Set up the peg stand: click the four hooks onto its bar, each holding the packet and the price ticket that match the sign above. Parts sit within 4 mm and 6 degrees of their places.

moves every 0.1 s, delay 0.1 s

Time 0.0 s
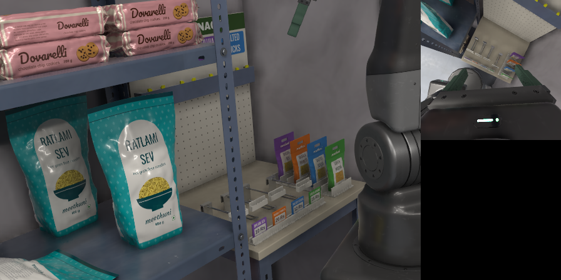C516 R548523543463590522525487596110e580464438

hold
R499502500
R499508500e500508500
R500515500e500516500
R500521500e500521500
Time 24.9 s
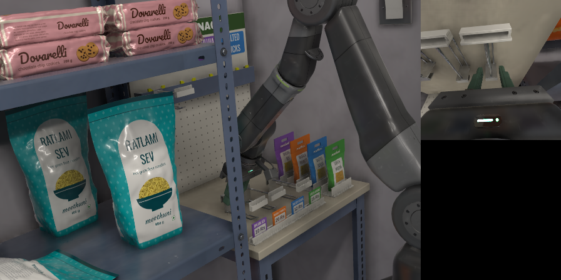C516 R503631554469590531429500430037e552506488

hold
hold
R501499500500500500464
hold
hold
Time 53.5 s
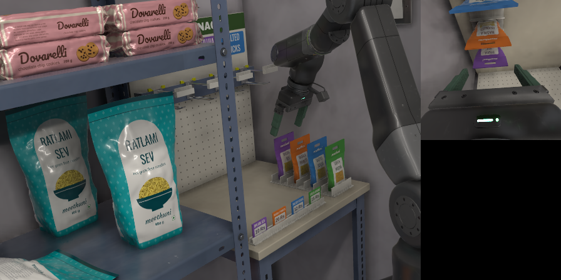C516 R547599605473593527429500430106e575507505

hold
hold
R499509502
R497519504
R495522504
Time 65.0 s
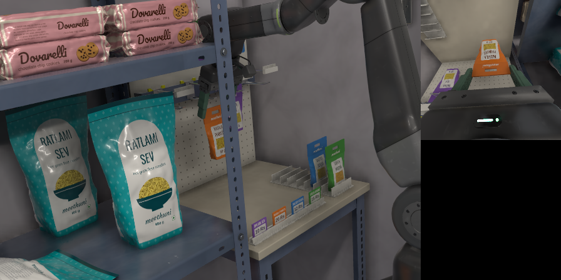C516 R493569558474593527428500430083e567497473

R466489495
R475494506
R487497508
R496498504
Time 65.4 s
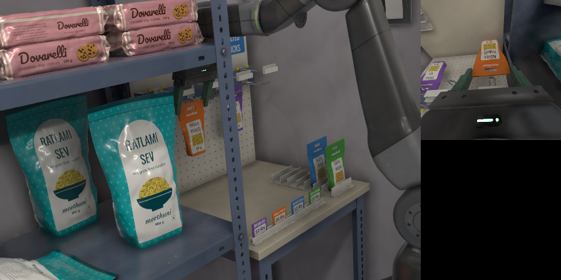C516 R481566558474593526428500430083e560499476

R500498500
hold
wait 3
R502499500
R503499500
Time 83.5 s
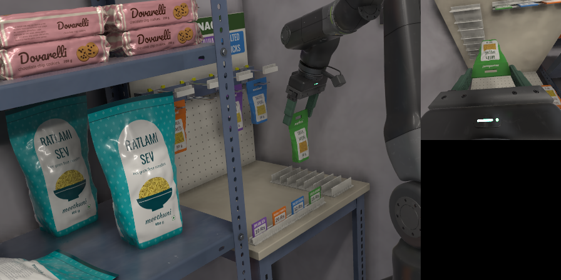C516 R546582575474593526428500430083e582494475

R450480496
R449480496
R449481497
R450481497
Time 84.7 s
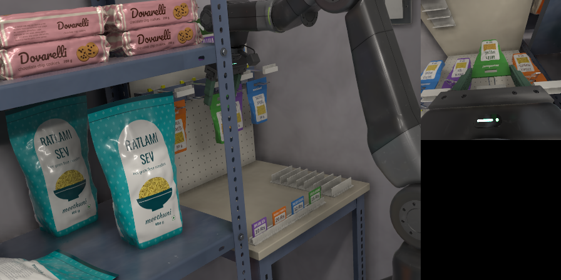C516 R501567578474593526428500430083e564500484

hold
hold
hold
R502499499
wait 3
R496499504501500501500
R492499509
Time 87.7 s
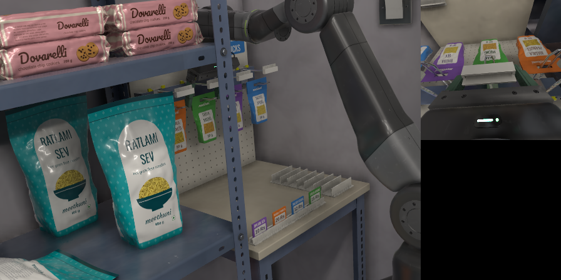C516 R489569591473592527428500430100e553508496

R506488494
R513478487
R524482475
R532496466
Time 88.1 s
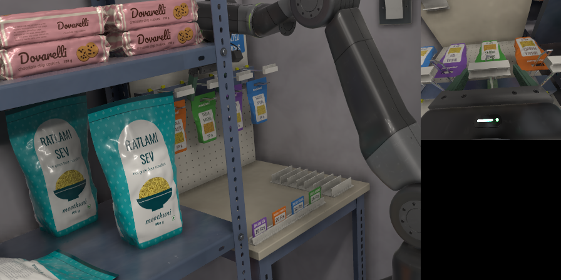C516 R494563586473592527428500430100e559504491

R533510462
R529522461499500499500
R525530462
R523533463499500499465
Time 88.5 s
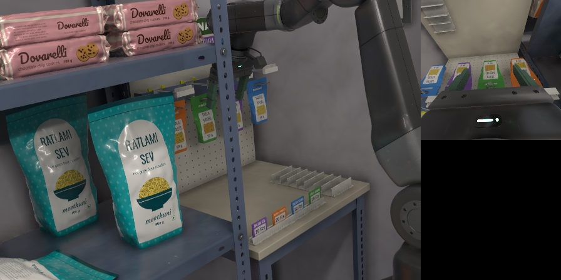C516 R507572569474593527428500430100e570497477

R522534463499500499500
R521535463
R521535463499500499500
R522534463499500499500
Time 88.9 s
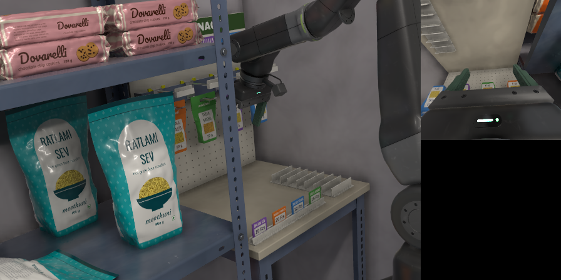C516 R516587553475593526428500430081e577494468

R522534463499500499500
R521535463499500499500
R521535463
R521535464499499499500
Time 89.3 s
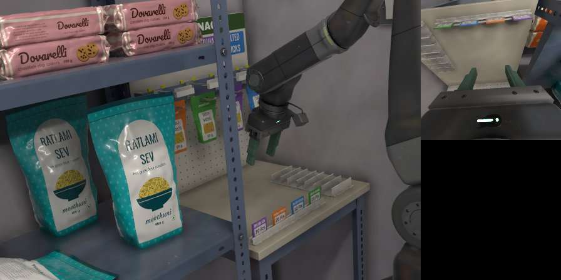C516 R525602537476594525428500430065e582493462

R521535465498500499500
R518535469
R510532480
R502527492
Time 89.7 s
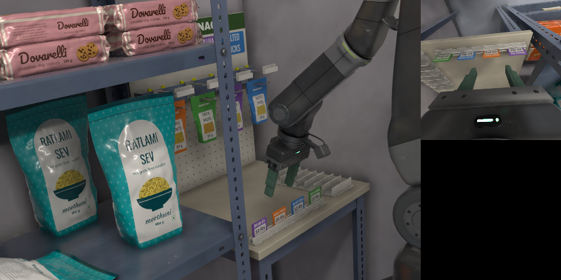C516 R532617525477594524428500430065e581493462

R499517499
R500507501
hold
hold
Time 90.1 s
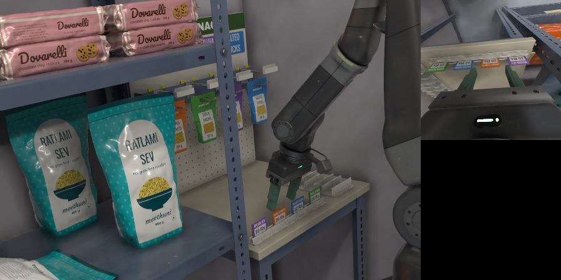C516 R532622525477594523428500430065e578493465

hold
hold
hold
R499500500
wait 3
R498509503
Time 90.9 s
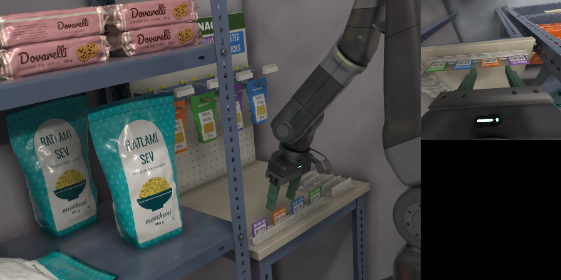C516 R531622525477594523428500430065e577493465

R496518505
R496521505
R497516504
R499509502
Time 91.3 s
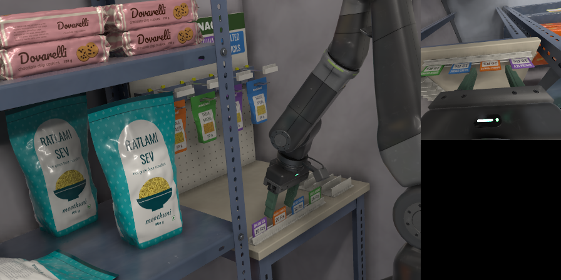C516 R530629527477594523428500430065e569496472

hold
hold
R500499500501500500482
hold
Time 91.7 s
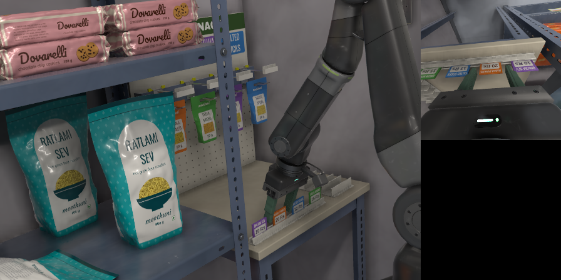C516 R529630527477594524428500430065e568496472

hold
hold
hold
hold
R500485500
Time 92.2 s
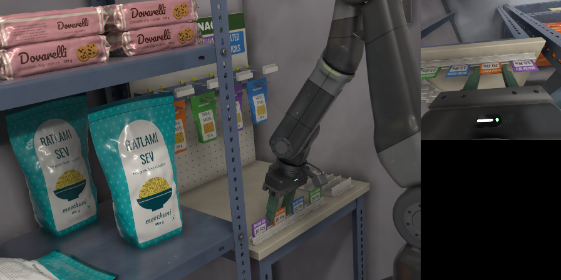C516 R529630527477594524428500430050e568496472

R498469501
R491459505
R482456511
R476454515
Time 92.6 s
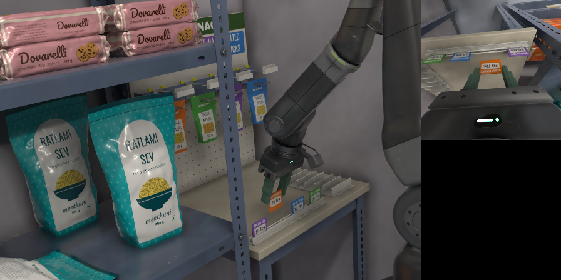C516 R525614530477594524428500430050e578493464

R475454516
R474455516
R474455516
R474454516499500500500
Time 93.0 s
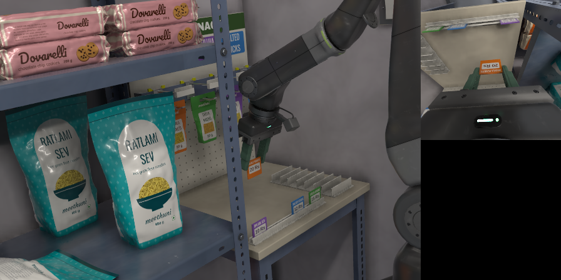C516 R514595537477594524428500430050e580493462

R475454516
R474455517
R474456516
R474455516
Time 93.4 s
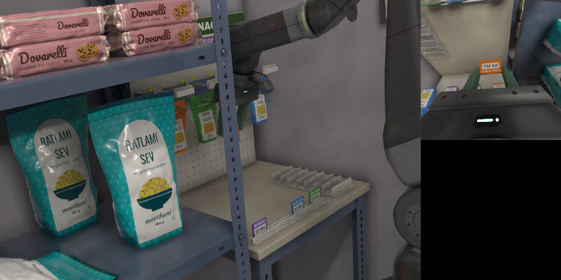C516 R503575544477595523428500430050e576493465

R475455516
R475455516
R475455516
R475455516
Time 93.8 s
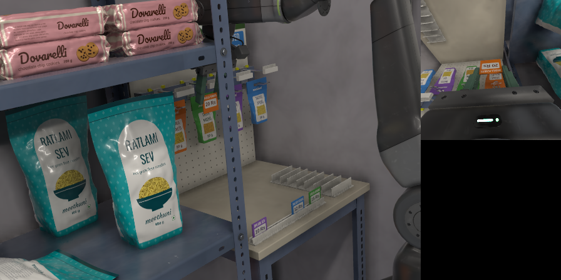C516 R492555551477595523428500430050e569496470

R475458517
R477472518
R480488517
R488496511
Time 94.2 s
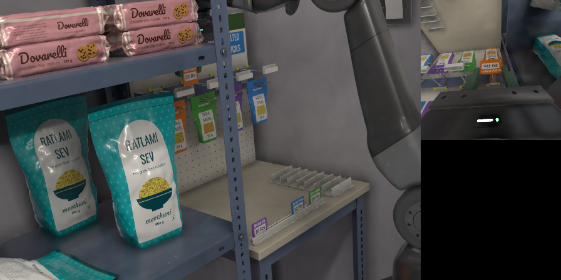C516 R481543558477595523428500430050e558500478

R496498504
hold
hold
hold
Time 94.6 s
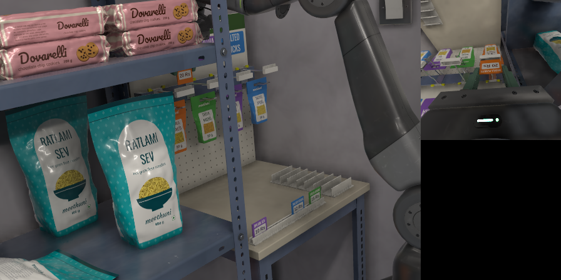C516 R480543560477595523428500430050e556501479

hold
hold
R502499499
hold
R502498499
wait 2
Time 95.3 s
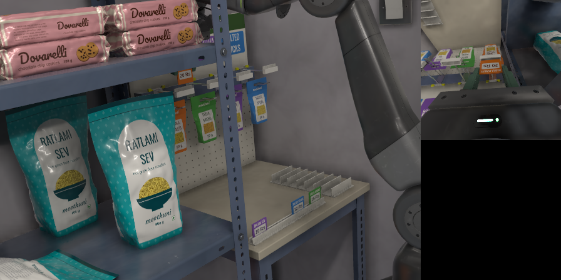C516 R480543560477595523428500430050e557501479

hold
R499503501
R497507503501500501500
R497508504
R498505503
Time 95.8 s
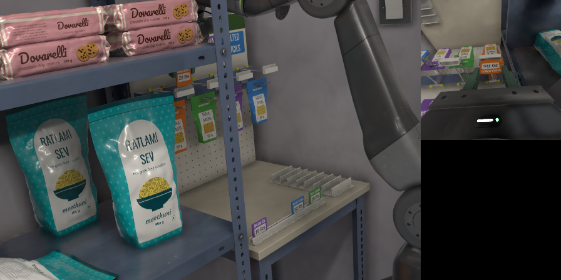C516 R479545561476594524428500430050e556501480

R499503502
R499502501
R500503500
R501505500
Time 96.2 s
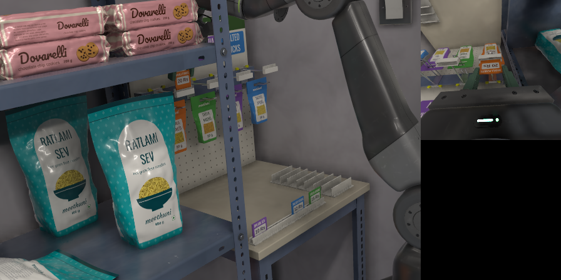C516 R478547561476594524428500430050e555502481

R502506499
R502505499
R502504498
R502502498
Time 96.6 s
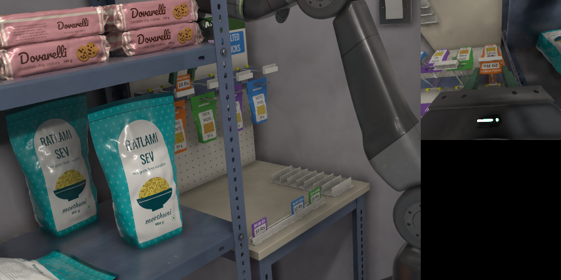C516 R479549561476594524428500430050e556502480

R502501499
R502502499
hold
hold
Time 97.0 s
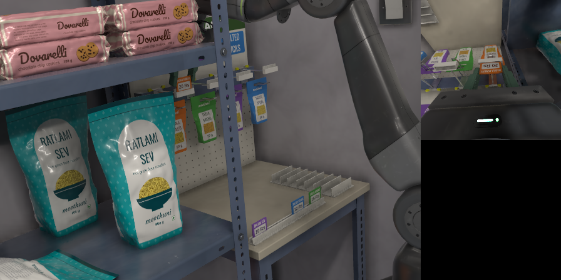C516 R479550561476594525428500430050e556501480

R501499499500500500500
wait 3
R501499500500500500515
hold
R502499499
hold
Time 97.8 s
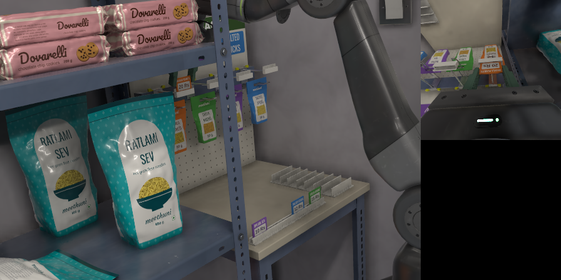C516 R479550561476594524428500430065e556501480

hold
hold
R505488496
R512480491
R526487482
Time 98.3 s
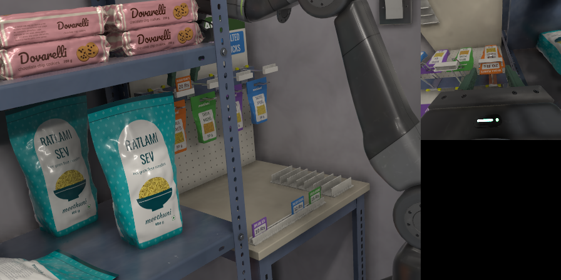C516 R480547560476594524428500430065e558500478

R539502476
R546510474
R546513474
R545514474
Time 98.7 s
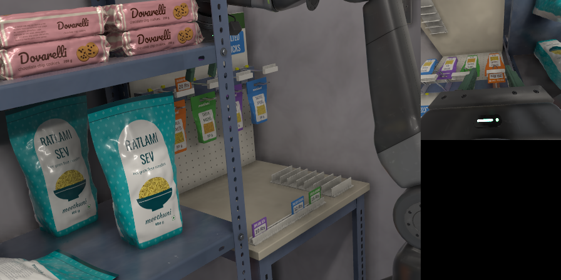C516 R496548550476594525428500430065e575494466

R546514474
R545515473499500499500
R543517473
R540523473
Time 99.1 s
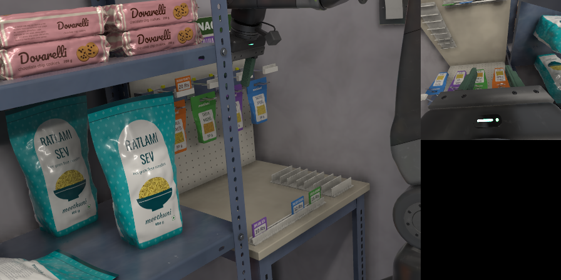C516 R515555539476594524428500430065e592492454

R535529472
R526535473
R518541474
R509546477
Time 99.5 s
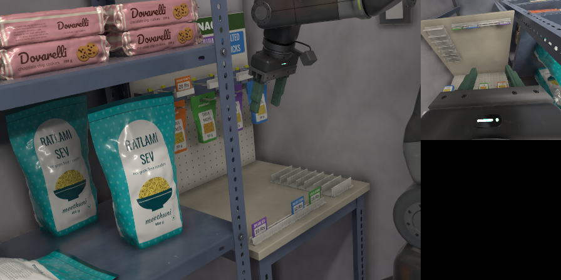C516 R529569527476594524428500430065e603493445

R500548479
R492549482
R488549484
R486549485
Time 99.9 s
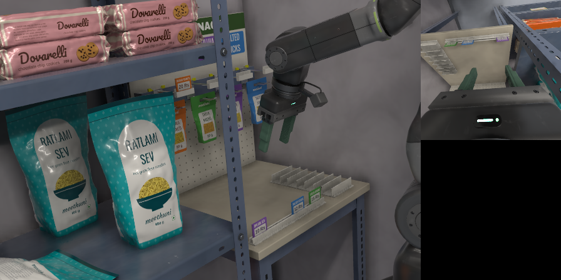C516 R528590518477594524428500430065e600492449

R485549485
R485548486499499500500
R487546489
R490539495
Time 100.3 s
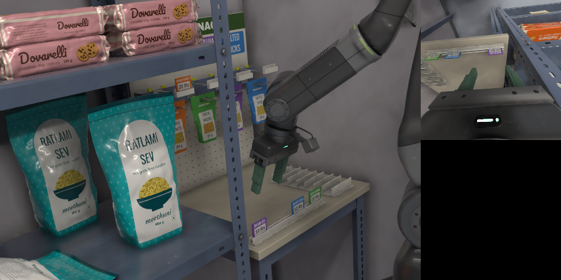C516 R521611512477595523429500430065e584492457

R493529500
R496516501
R499506501
hold
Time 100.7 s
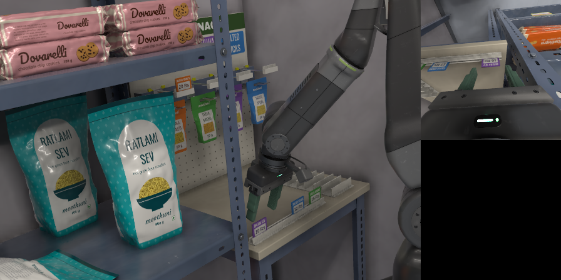C516 R519622512477595523429500430065e575493461

hold
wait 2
R500500500
R499500500
hold
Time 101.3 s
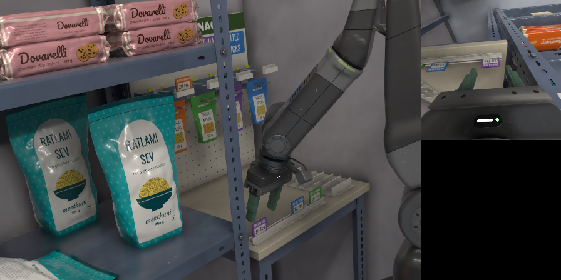C516 R518622512477595523429500430065e574493461

hold
hold
R499510503
R496519505
R495520505
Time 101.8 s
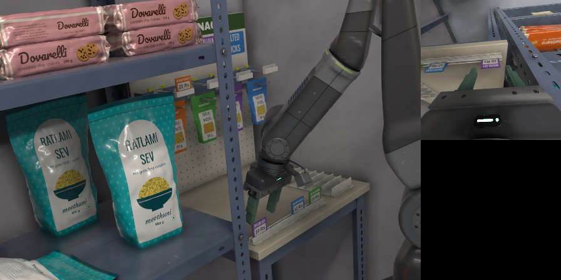C516 R517626513477595523429500430065e569495464

R496515504
R499509502
hold
hold
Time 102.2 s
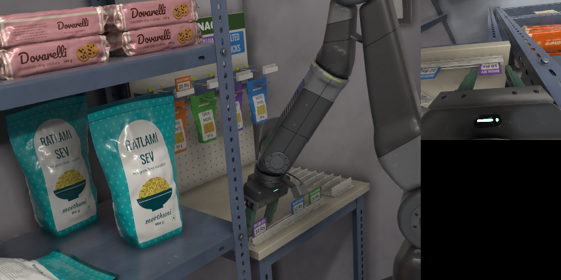C516 R516630514477595523429500430065e564496467

R501499500501501501483
hold
R500499500500500500500
hold
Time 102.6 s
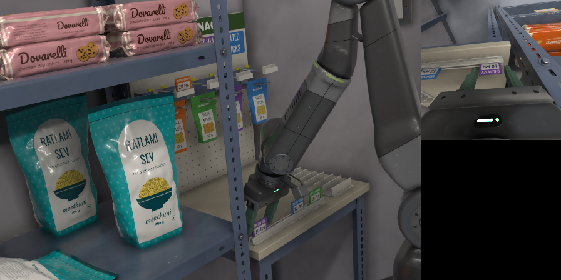C516 R516630514477594524428500430050e564496467

hold
hold
R501486501
R502471503
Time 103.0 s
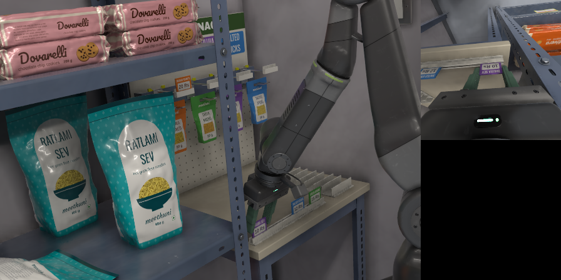C516 R516628514477594524428500430050e566496466

R506461512
R510459522
R512459529
R513459531
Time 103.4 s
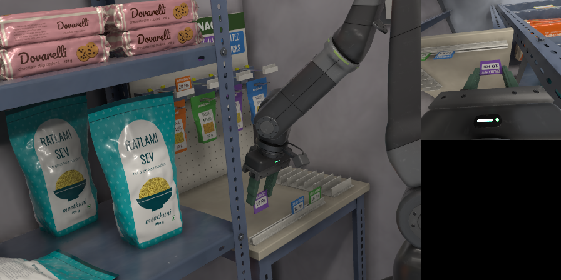C516 R520611522476594523429499430050e581493460

R514460532
R513460533
R511460534
R510461535
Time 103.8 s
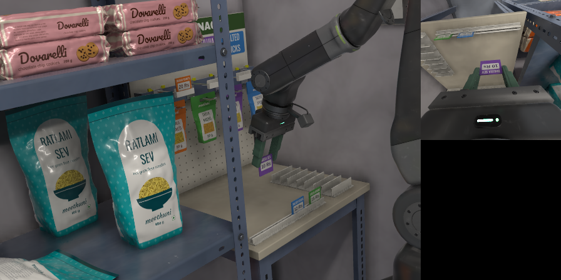C516 R525593536476594523429499430050e587492458

R508462536
R506463537
R504463538
R502464538
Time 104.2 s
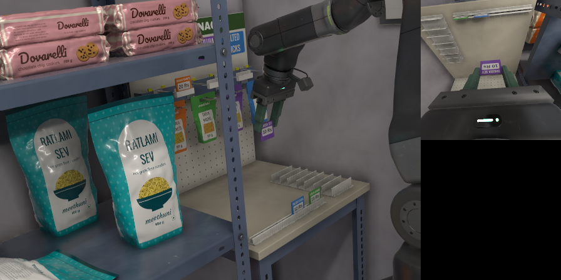C516 R528577552476594523429499430050e585492462

R500466539
R498467540
R497467541
R496467541
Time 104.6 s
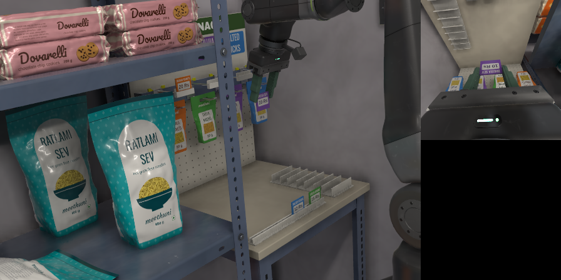C516 R528562570477594523429500430050e579494472

R496467541
R496467541
R496467541500500499500
R495470539
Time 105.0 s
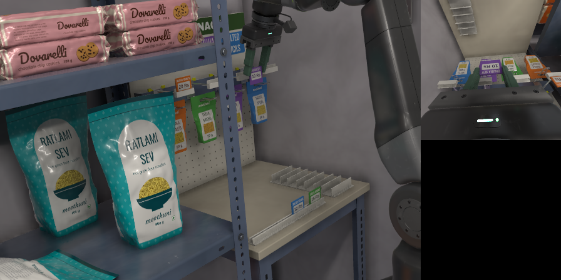C516 R526548588477595523429500430050e571499488

R490481532
R488492524
R491497513
R496498504
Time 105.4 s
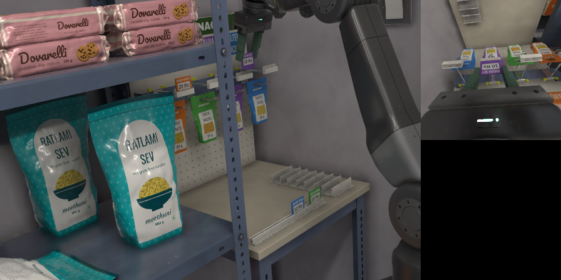C516 R522543599478595523429500430050e565506500

R500498500
hold
hold
hold
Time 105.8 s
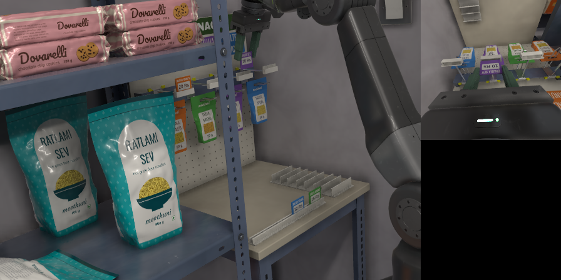C516 R521543599478595523429500430050e565506500

hold
hold
R500499498
hold
R501499498
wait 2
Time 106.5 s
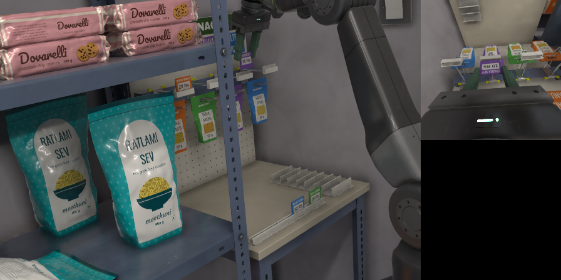C516 R521543599478595523429500430050e565506500

hold
R498503501501500502500
R497506503502500502500
R497506503
R497505502501500501500
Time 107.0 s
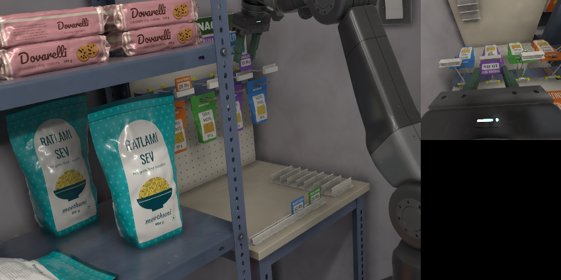C516 R521545600476594525429500430050e565506500

R497504502
R498502501
R499503500
R500505499
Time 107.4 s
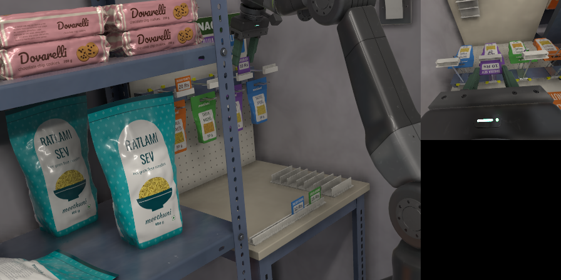C516 R519546601475594525428500430050e565506500

R501506499
R502505498
R502504498
R501502498
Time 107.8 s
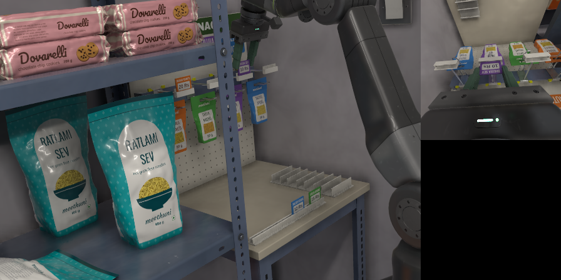C516 R520549601475594525428500430050e565506499

R501502498
hold
R501501499
hold
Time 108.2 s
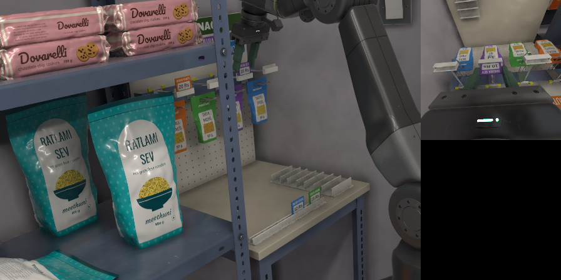C516 R520550601475593525428500430050e566505499

hold
R501499499500500500500
hold
hold
hold
R501499499500500500515
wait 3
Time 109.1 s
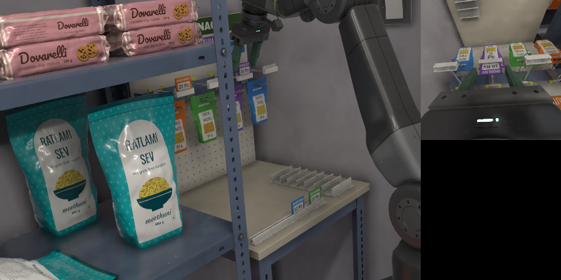C516 R520550601475593525428500430065e566505499

hold
hold
hold
hold
